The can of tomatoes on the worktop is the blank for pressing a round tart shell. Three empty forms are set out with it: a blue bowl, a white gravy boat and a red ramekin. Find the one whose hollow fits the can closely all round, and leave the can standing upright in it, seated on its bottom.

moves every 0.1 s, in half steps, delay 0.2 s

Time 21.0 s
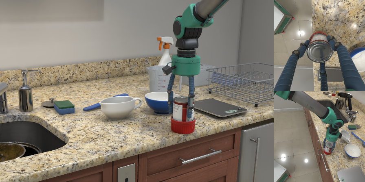C514 R543602576500600500401500517083e591466475

hold
R500500500500500500513
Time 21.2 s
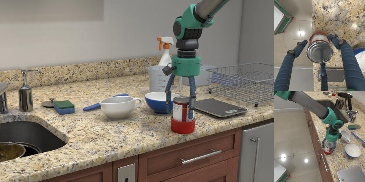C514 R543602576500600500401500517090e591466475

hold
hold
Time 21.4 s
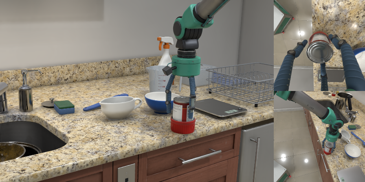C514 R543602576500600500401500517103e591466475

hold
R500488500
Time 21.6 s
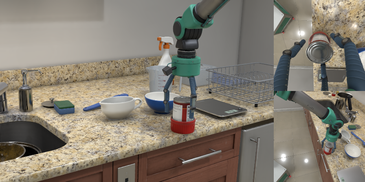C514 R543602576500600500401500517103e591466475

R500470500
R500442500
R500420500
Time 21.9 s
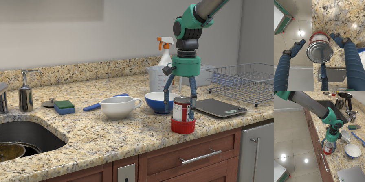C514 R543601576500600500401500517103e591465475

R500404500
R500402500
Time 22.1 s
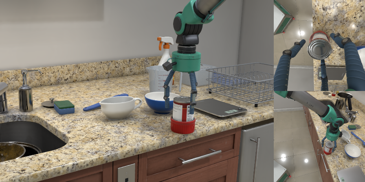C514 R543594576500600500401500517103e592462472

R500416500
R500436500
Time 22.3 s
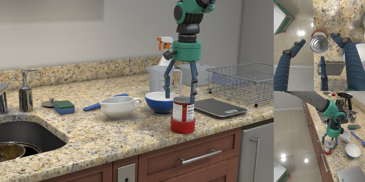C514 R543581576500600501401500517103e594457470

R500462500
R500484500
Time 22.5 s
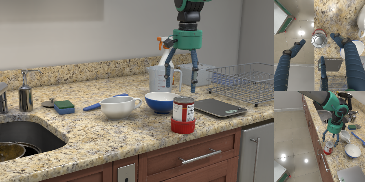C514 R543575576500600500401500517103e594455468

R501496498
hold
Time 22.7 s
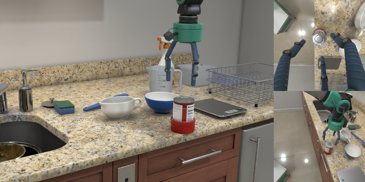C514 R543572576500600500401500517103e595454468

hold
hold
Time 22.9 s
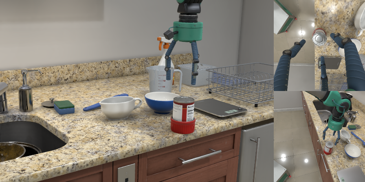C514 R543572576500600500401500517103e595454468

hold
hold
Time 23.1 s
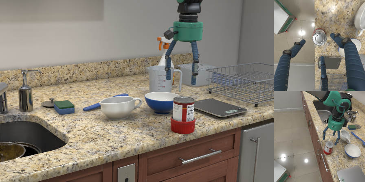C514 R543572576500600500401500517103e595454468

hold
hold
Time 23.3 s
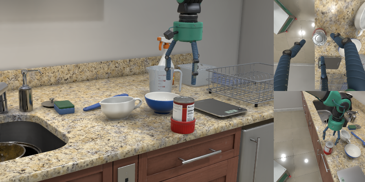C514 R543572576500600500401500517103e595454468

hold
hold
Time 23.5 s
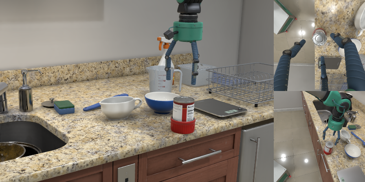C514 R543572576500600500401500517103e595454468

done
